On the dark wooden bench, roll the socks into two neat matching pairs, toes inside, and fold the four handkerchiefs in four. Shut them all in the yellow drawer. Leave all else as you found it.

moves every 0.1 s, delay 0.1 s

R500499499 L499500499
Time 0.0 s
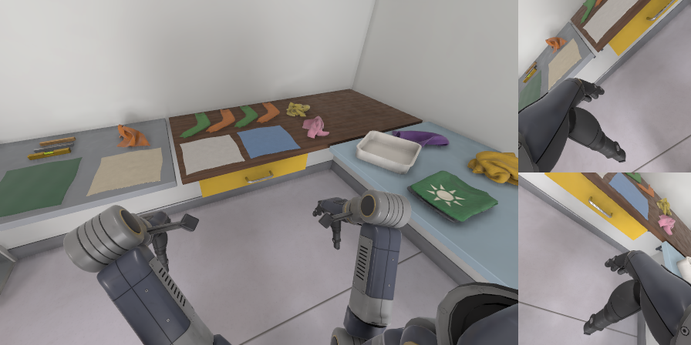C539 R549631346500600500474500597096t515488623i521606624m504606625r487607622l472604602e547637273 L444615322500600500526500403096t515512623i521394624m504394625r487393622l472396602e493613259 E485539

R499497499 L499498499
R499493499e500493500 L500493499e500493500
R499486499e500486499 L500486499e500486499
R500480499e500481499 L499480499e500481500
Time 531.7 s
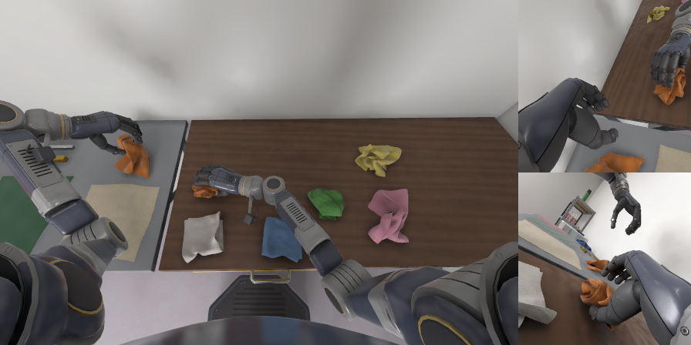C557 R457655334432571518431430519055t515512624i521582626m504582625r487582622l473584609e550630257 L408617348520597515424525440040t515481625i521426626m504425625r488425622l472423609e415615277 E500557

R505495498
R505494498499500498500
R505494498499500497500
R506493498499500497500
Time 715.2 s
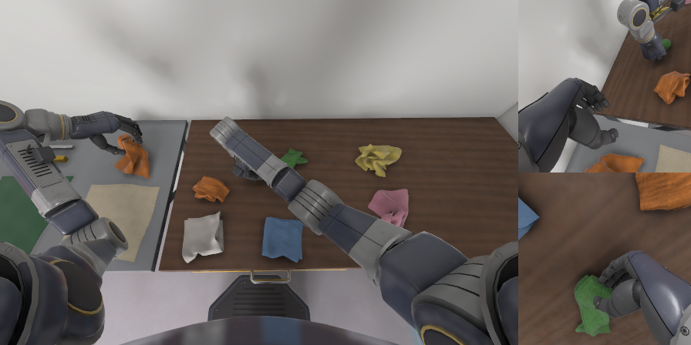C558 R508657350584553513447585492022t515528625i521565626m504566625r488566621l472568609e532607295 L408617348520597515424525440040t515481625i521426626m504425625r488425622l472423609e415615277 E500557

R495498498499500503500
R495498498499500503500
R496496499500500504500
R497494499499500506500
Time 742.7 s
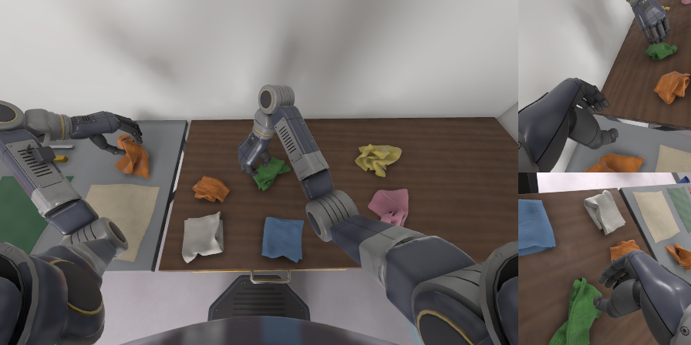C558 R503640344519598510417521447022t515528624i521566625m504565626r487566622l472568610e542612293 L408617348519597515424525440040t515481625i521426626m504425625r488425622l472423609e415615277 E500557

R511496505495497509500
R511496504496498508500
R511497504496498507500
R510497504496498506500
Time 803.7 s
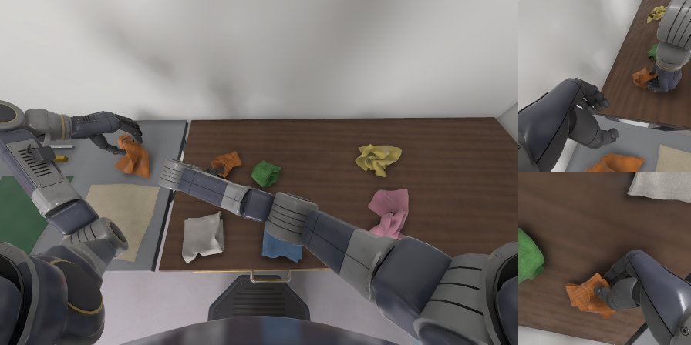C558 R466657352535539585485592464000t522544623i516561626m504556624r487553622l472554610e518605288 L409617348519597515424525440040t515481625i521426626m504425625r488425622l472423609e415615277 E500557

R500500496498500501500
R500500496498500501500
hold
hold
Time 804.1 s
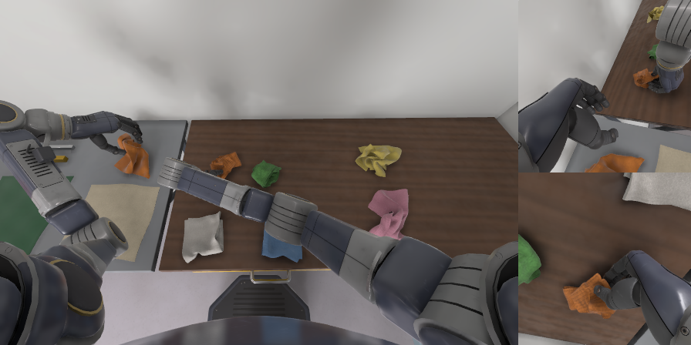C558 R466658350534542584484591461000t522544623i516561626m504556624r487553622l472554610e518605288 L409617348520597515424525440040t515481625i521426626m504425625r488425622l472423609e415615277 E500557

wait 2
Rt498528484i503477491m501494497r500501500l500502500
R501498498499500501500t495510494i504488495m500501499r500507500l500506500
R501497498t493489501i505501499m500508501r501508499l500512500
R501498499499500501500t493483501i505505499m500509501r501508499l500509500
R501498498498500501500t493483502i503505500m500508501r500508500l501507500
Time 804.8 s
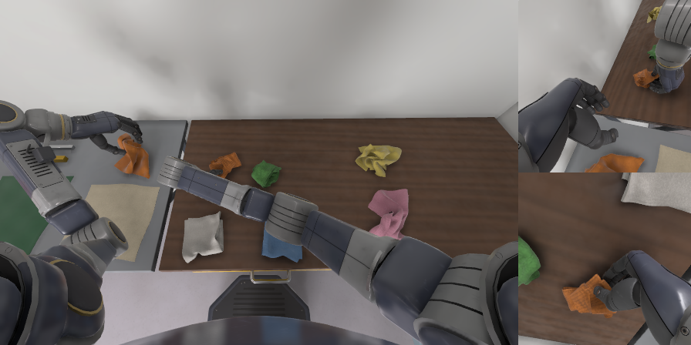C558 R465657350534544583483590460009t519538623i520562625m504562625r488560621l472563610e518605288 L409617348520597515424525440040t515481625i521426626m504425625r488425622l472423609e415615277 E500557

R501497498i501505500l501504500
R501496498499500500500t499497500i500501500m500501500
R500497499498500500500t500501500
R500498499t501502500
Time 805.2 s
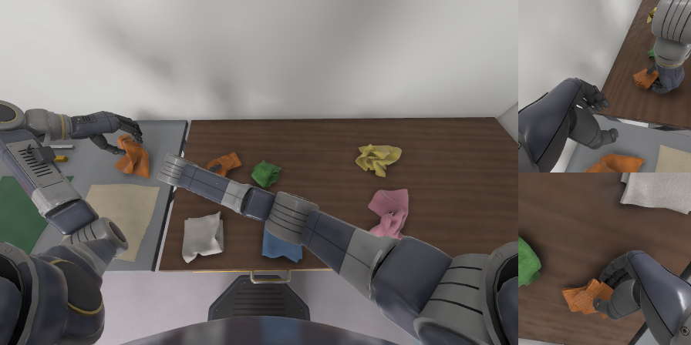C558 R465657350534546582482589457027t514525624i521567625m504567625r488566621l473568610e518605289 L409617348520597515424525440040t515481625i521426626m504425625r488425622l472423609e415615277 E500557

R501498498499500501500
hold
R501499499
hold
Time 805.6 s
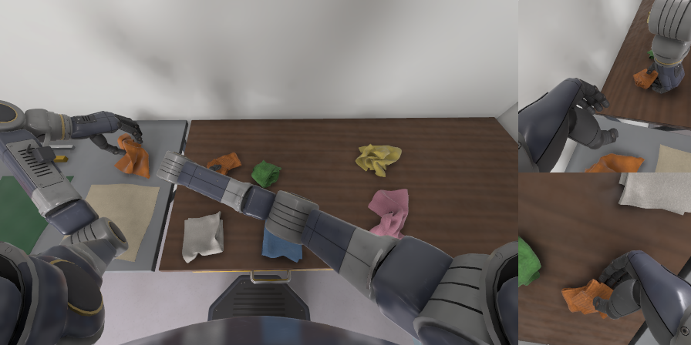C558 R465656349533548581482588456025t515527625i521566625m504567625r488567622l473569610e518605289 L409617348519597515424525440040t515481625i521426626m504425625r488425622l472423609e415615277 E500557

hold
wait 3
R500499497
R500498495499500501500
R499498495498500501500
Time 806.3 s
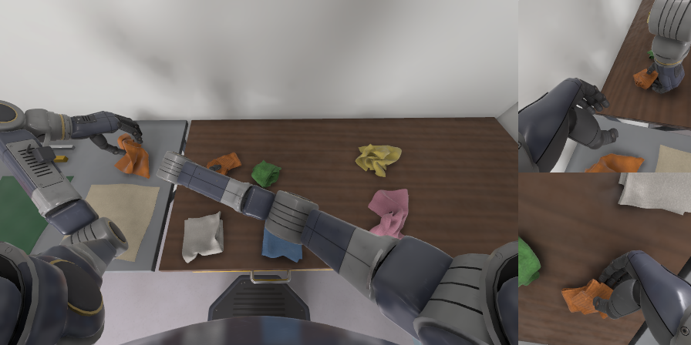C558 R465656349533548581482588456025t515527625i521566625m504567625r488567622l473569610e518605288 L409617348519597515424525440040t515481625i521426626m504425625r488425622l472423609e415615277 E500557

R500498495497500501500
R499498494497500501500
R499498495498500501500
R499496495498500501500
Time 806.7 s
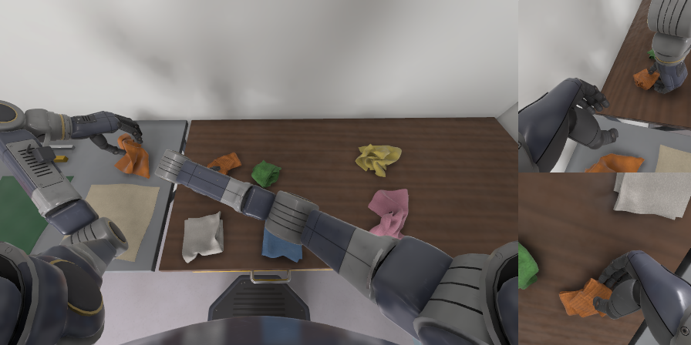C558 R464656347532552579480586452025t515527625i521566625m504567625r488567622l473569610e518605288 L409617348519597515424525440040t515481625i521426626m504425625r488425622l472423609e415615277 E500557

R499495495497500501500
R500494496495500502500
R500493497493500503500
R501489498491500504500
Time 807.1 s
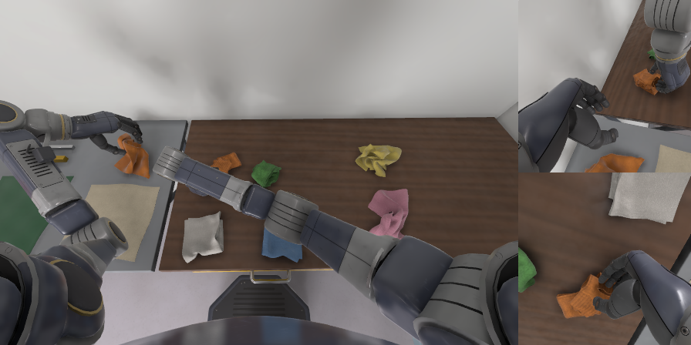C558 R463654345531557576478582447025t515527625i521566625m504567625r488567622l473569610e518604289 L409617348520597515424525440040t515481625i521426626m504425625r488425622l472423609e415615277 E500557

R501486497489500505500
R501484498488500505500
R501484499488501505500
R502485500489505506500
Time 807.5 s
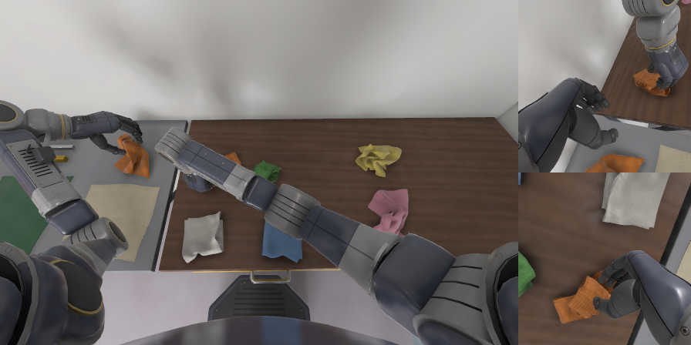C558 R463649344526571565473570434025t515527625i521566625m504567625r488567622l473569610e518601292 L409617348519597515424525440040t515481625i521426626m504425625r488425622l472423609e415615277 E500557

R503486501490508507500
R504487502491510508500
R505487502491510508500
R506487503491510508500
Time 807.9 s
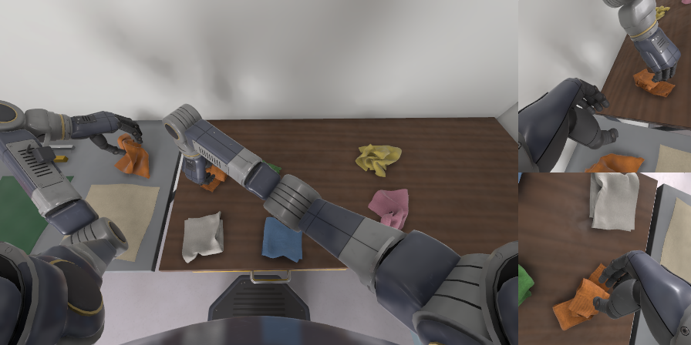C558 R464643344524583550457556429025t515527625i521566625m504567625r488567622l473569610e519599295 L409617348520597515424525440040t515481625i521426626m504425625r488425622l472423609e415615277 E500557

R508488504491510507500
R510489504491510507500
R510489504492510508500
R511489504492509507500
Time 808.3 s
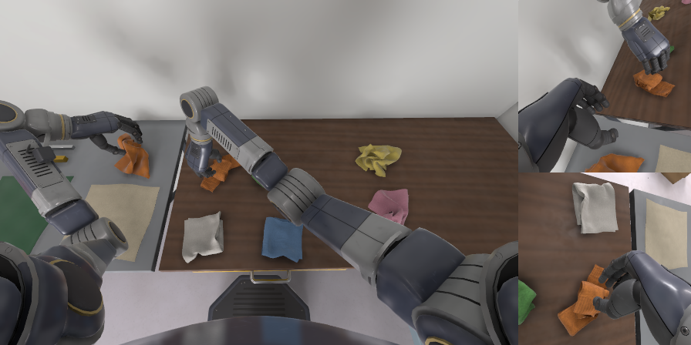C558 R467639346521592534441540430025t515527625i521566625m504567625r488567622l473569610e522598297 L409617348520597515424525440040t515481625i521426626m504425625r488425622l472423609e415615277 E500557

R512490505492509507500
R512491506492509507500
R512493505493508506500
R512494505494507505500
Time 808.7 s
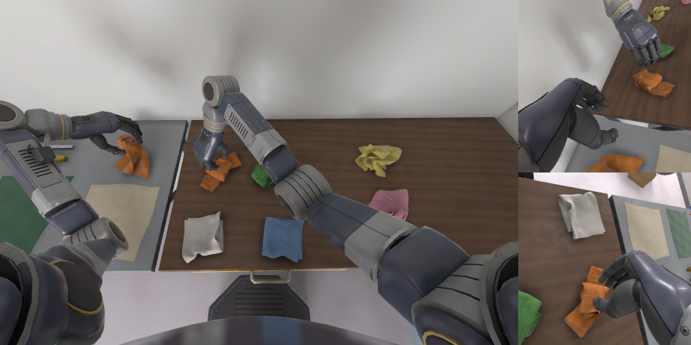C558 R471635348514597521428524435025t515527625i521566625m504567625r488567622l473569610e525597299 L409617348520597515424525440040t515481625i521426626m504425625r488425622l472423609e415615277 E500557

R511494505494507505500
R511494505494506505500
R510495504495506505500
R510496504495505504500
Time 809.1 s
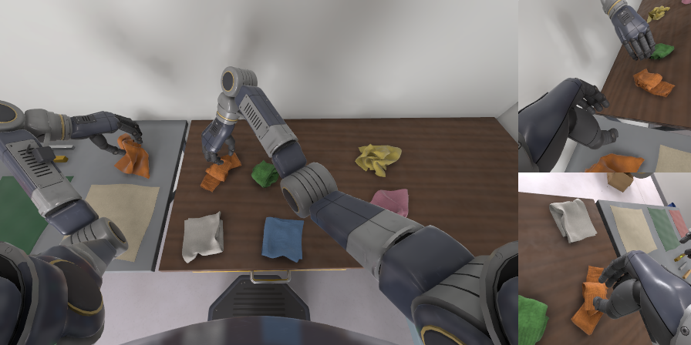C558 R475633350508599511420513441025t515527625i521566625m504567625r488567622l473569610e528597301 L408617348520597515424525440040t515481625i521426626m504425625r488425622l472423609e415615277 E500557

R510497504496504503500
R509497504497504503500
R508498503496504503500
R508498502496504503500
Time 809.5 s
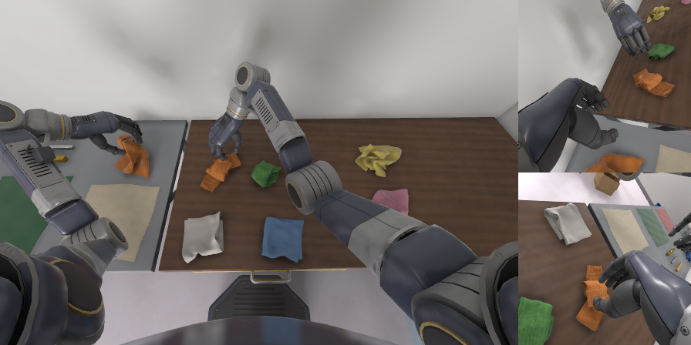C558 R479632352503600504416505446025t515527625i521566625m504567625r488567622l473569610e530597302 L408617348520597515424525440040t515481625i521426626m504425625r488425622l472423609e415615277 E500557

R508498503497504503500
hold
R502499499
hold
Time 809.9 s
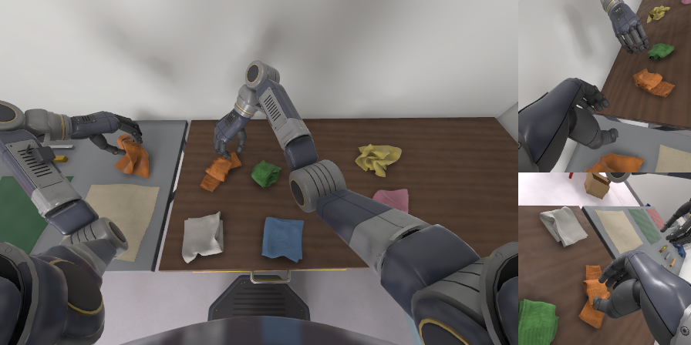C558 R481631353500600500414500450025t515527625i521566625m504567625r488567622l473569610e531597302 L408617348519597515424525440040t515481625i521426626m504425625r488425622l472423609e415615277 E500557

hold
R500499498500503500500t500497500i500503500m500502500r500503500l500503500
R500499497500505500500
R499500497500506500500t500498500
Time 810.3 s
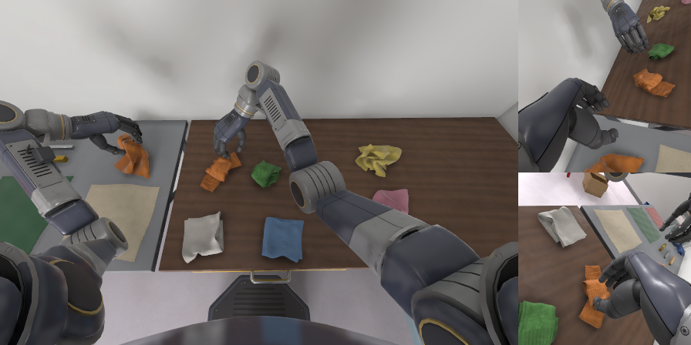C558 R481631353501600500412500453029t515525625i521569625m504568625r488569622l473571610e531598301 L408617348520597515424525440040t515481625i521426626m504425625r488425622l472423609e415615277 E500557

R499500497500507500500
R499499496500507500500
R499499496501507500500
R499500497501507500500
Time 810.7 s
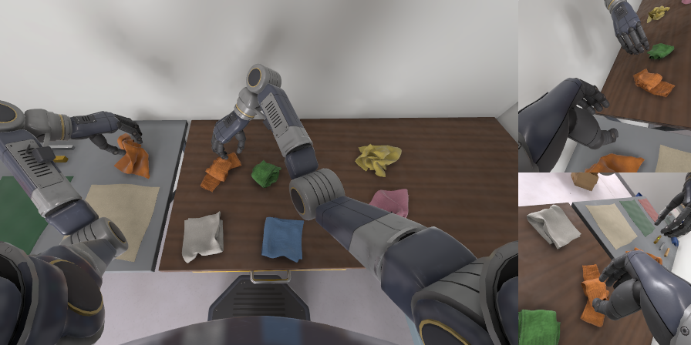C558 R480631352501600500407501463030t515524625i521569625m504569625r488569622l473571610e531602299 L408617348520597515424525440040t515481625i521426626m504425625r488425622l472423609e415615277 E500557

R498499497500507501500
R498499496500508501500
R499500496500508500500
R499500496500509500500
